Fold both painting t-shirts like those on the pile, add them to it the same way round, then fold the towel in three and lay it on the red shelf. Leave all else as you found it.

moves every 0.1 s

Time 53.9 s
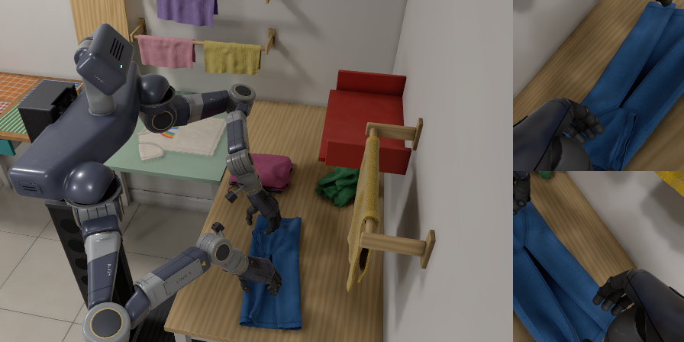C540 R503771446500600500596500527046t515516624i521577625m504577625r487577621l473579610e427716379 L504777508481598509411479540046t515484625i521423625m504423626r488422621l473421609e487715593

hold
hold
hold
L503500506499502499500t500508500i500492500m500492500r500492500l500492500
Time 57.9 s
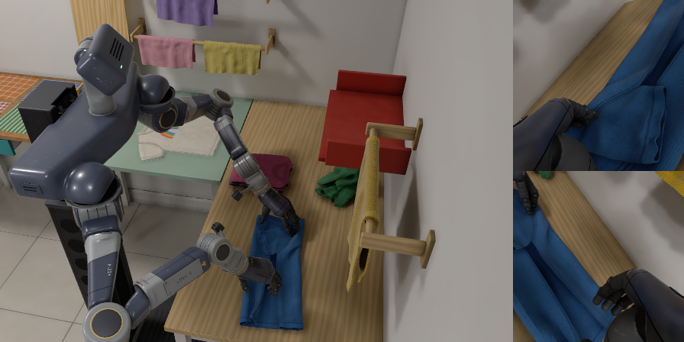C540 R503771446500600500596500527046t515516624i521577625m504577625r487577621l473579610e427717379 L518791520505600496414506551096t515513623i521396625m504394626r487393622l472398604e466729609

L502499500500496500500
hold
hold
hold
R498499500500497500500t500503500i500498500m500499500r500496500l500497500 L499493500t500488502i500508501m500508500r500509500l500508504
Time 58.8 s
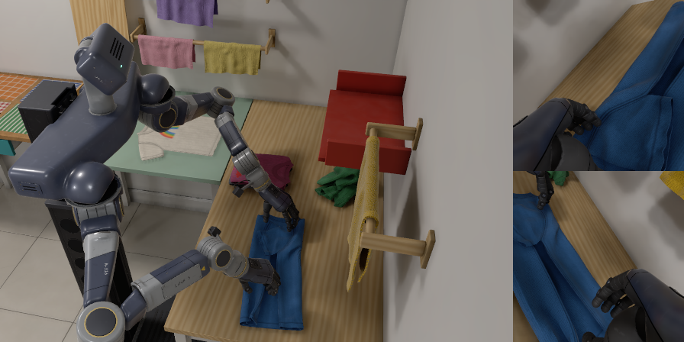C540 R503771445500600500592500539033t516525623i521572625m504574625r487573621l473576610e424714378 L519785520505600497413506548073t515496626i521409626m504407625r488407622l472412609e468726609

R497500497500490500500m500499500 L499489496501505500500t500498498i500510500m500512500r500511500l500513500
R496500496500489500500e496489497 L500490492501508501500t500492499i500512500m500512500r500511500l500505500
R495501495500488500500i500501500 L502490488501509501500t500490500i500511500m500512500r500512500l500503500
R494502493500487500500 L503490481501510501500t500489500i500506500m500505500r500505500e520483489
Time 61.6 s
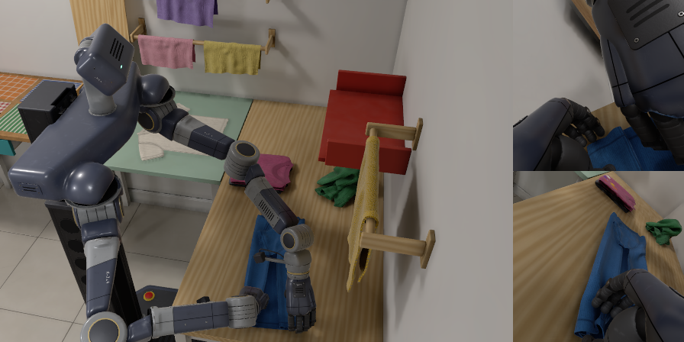C540 R496790436500600504520496598037t515521624i521573626m504573625r487573621l473576610e423726381 L527790433500600506494494600038t515479624i521427625m504427625r488427622l472425609e489722521

hold
L499498501
hold
hold
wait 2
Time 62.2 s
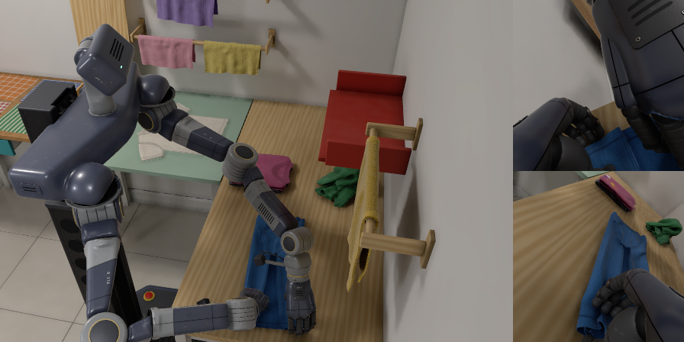C540 R496791436500600505520495598037t515521624i521573626m504573625r487573621l473576610e423726381 L527791432500600506494494600038t515479624i521427625m504427625r488427622l472425609e489722520

L498499502
hold
hold
hold
R499500501
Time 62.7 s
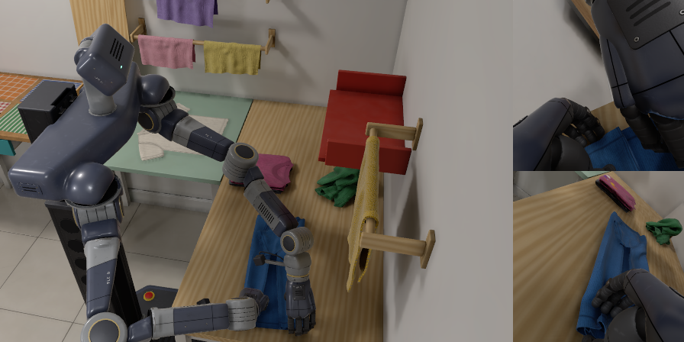C540 R496791436500600505520495598037t515521624i521573626m504573625r487573621l473576610e423726381 L527791432500600506494494600038t515479624i521427625m504427625r488427622l472425609e489722521

R499501500 L499500501
R499502499 L499502501
R499501499 L498503501
R499501499 L498503501
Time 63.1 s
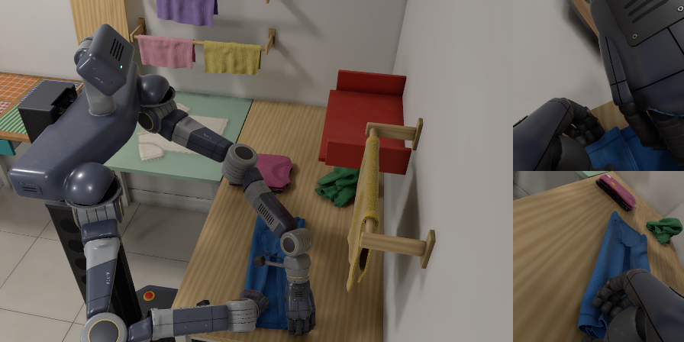C540 R496792435500600505520495598037t515521624i521573626m504573625r487573621l473576610e423727381 L527792432500600506494494600038t515480624i521427625m504427625r488427622l472425609e489722520

L498503501
L498503501
R499501500
hold
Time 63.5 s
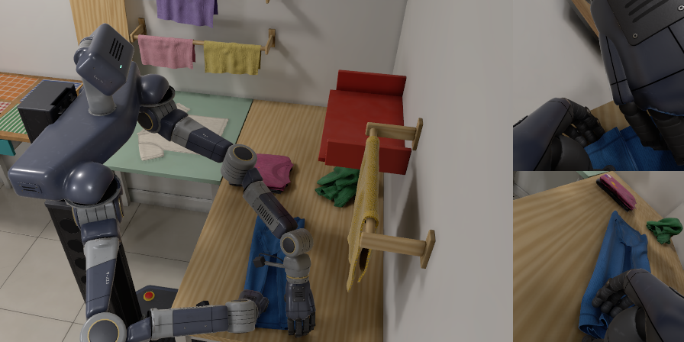C540 R495792435501600505520495598037t515521624i521573626m504573625r487573621l473576610e422727381 L527792432500600506494494600038t515480624i521428625m504427625r488427622l472425609e488723520

Lt500498501i501500501
R500501501i499499499m500499501
hold
L498503502t500498500i500499500
hold
Lt500498499
Li500498500
Ri501500501
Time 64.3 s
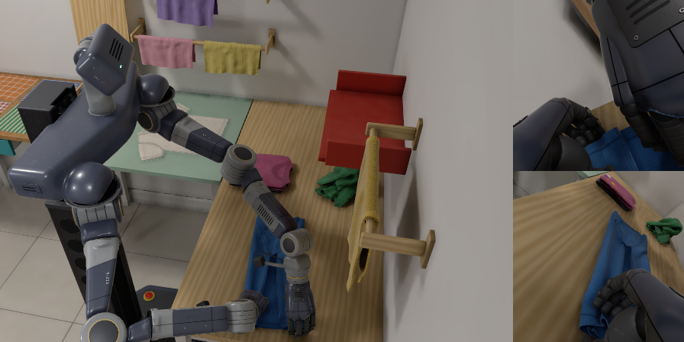C540 R495792435501600505520495598037t515521624i521573625m504573626r487573621l473576610e423727381 L527792432500600506494494600037t515480624i521428625m504427625r488427622l472425609e488723519

hold
Rm501500500 Lt500498500
Rt500501500i500499500m501499500l500501499 Lt500497500i500499501m500501500r500501500l500501500
Rt500505500i500494500m500494500r500495500l500497499 L498502503t500494500i500504500m500505500r500506500l500505500
R499501502m500495500l500496500 L498502504
R500501504t500504500i500494500m499495500r500495500l500495500 L499503505t500495500i500506500m500505500r500506500l500505500
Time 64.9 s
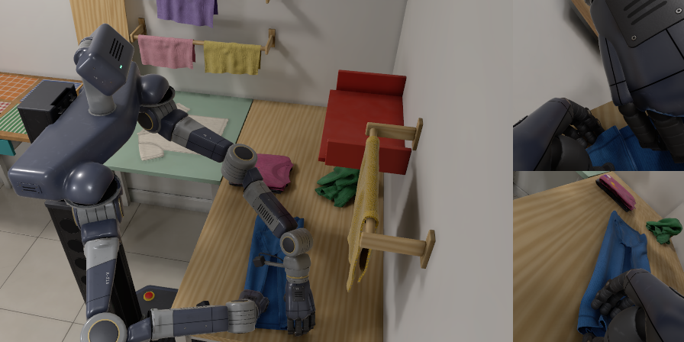C540 R496792435501600505520495598029t515525624i521569626m504569625r487570621l473573609e423727381 L526792432500600506494494600031t515476624i521430625m504431625r488431622l472429609e489723520

R500501504t500504500i500493500m500495500r500495500l500495500 L499503505t500495500i500505500m500505500r500506500l500505500
R500501503t500504500i500494500m500495500r500495500l500495500 L498502505i500505500m500505500r500506500l500505500
R500501503t500504500i500493499m500495500r500495500l500495500 L498503506t500495500i500506500m500505500r500506500l500505500
R500501504t500504500i500493499m500495500r500495500l500495500 L499503506t500495500i500505500m500505500r500506500l500505500
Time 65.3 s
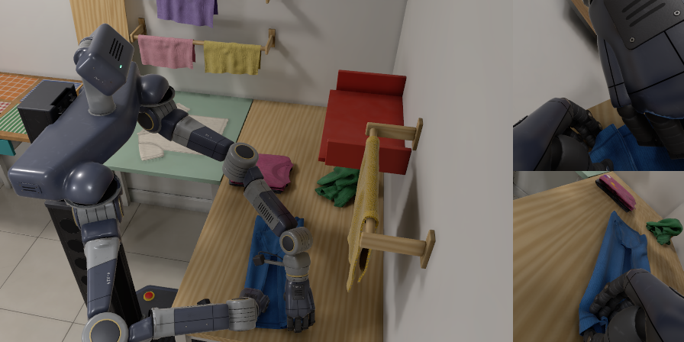C540 R496792437501600505520495598019t515529624i521562626m504563625r487564621l472567609e423727381 L526792434500600506494494600020t514472624i521436626m504437625r488439622l472434609e489723522

R500502504t500504500i500493500m500495500r500495500l500495500 L499502505t501496500i500506500m500505500r500506500l500505500
R500501503t500505500m500495500r500495500l500495500 L499503505t500495500i500506500m500505500r500506500l501505500
R500501503t500505500i500494500m500496501r500495500l500495500 L499503505t500495500i500506500m500505500r500506500l501505500
R500502504t500505500i500493499m500496500r500495500l500495500 L498503506t500495500i500507500m500506500r500506499l500505500
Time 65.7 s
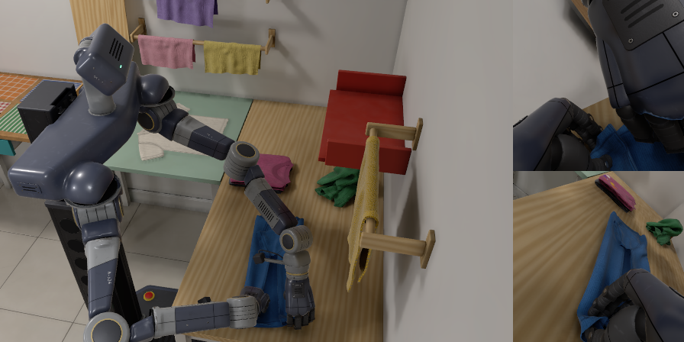C540 R496792438501600505520495598009t515533625i521556626m504557625r487558622l472561609e424728382 L526792435500600506494494600010t515467625i521442626m504442626r488446622l473441609e490723524

R500502504t500506500i500493499m500495500r500495500l500495500 L498503506t500495500i500507500m500506500r500506499l500505500
R500502504t500507499i500493498m500495500r500495500l500495500 L499503506t500495500i500508499m500506499r500505500l500505500
R499502504t501504499m500495500r500495500l500495500 L499503506t500494500i500509498m500507499l500505500
R499502503m500495500r500495500l500495500 Lt500498499i500506498m500507499r500502500l500505500
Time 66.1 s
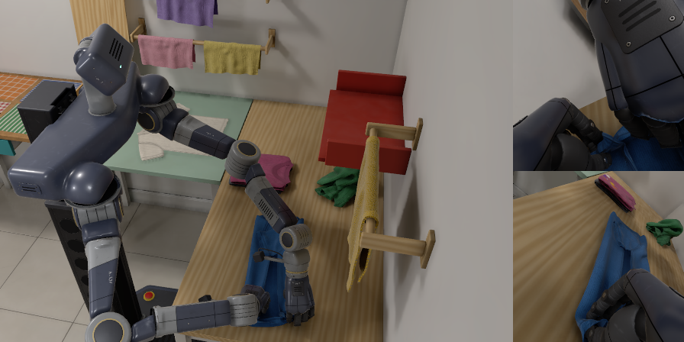C540 R496792439501600505520495598004t514532626i522551625m504552625r487551622l472554609e425728382 L526792436500600505494495600003t515464626i522447627m504447627r487452622l472447609e491723526

Rt501508498i499499500m500500499r500495500l500494500 Lt500494498i499506498m500503498l500504500
Rt502522493i498493497m500497498 Lt501480493i498513495m501506496
Rt504534487i498486494m500494497l501498500 Lt503468487i497519492m501509495
Rt505539482i498482491m501491496 L499503503t504462481i497524489m501511494
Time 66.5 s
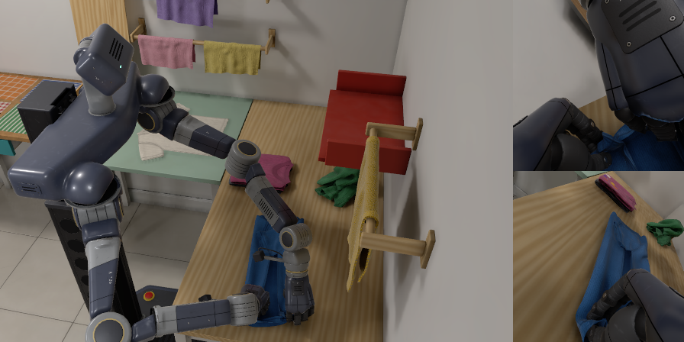C540 R496792439501600505520495598002t514534625i521550626m504553625r487547622l472549609e425728382 L526792437500600506494494600002t515464625i522447626m504448626r487453622l472451609e491723526

hold
Ri497482491
R499501501 Lt504463482i496523489
hold
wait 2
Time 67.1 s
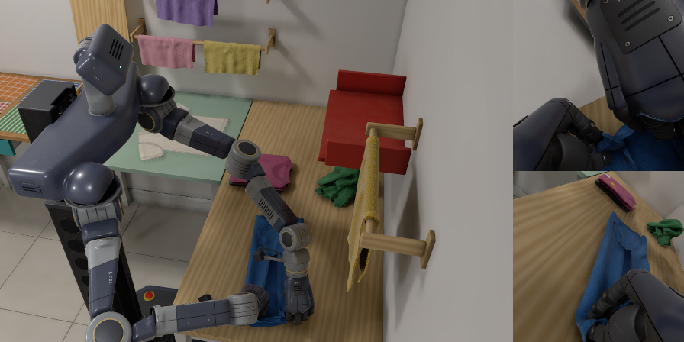C540 R496792439501600505520495598002t514535625i521550625m505553625r487547622l473549609e425728382 L526792437500600506494494600001t515463625i522447626m503448626r487453622l472451609e491723526

R499496505499500500500 L499497506499499500500
R500490508 L499491509497498499500
R500486510498499500500 L500486511495497499500
R499484510 L500484511495497500500
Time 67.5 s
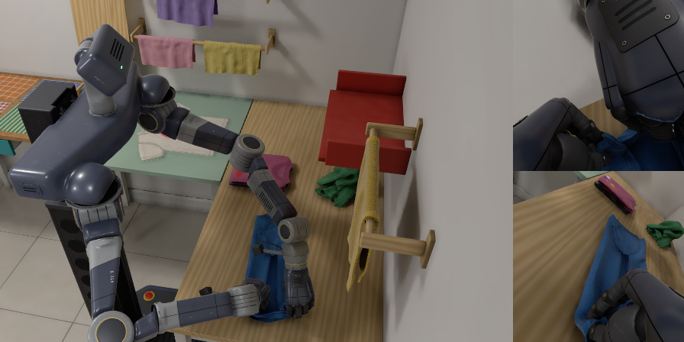C540 R497788442500600503519497598002t514535625i521550625m505553626r487547622l473549609e426726381 L526788440500600501490499600001t515463625i522447626m503448626r487453622l472451609e494723534

R499484511499500500500 L500484512495498500500
R500485511499500500500 L499485511495498499500
R500485512498500500500e512488500 L499485512495497499500
R501484513498500501500e513486500 L500485514495497500500
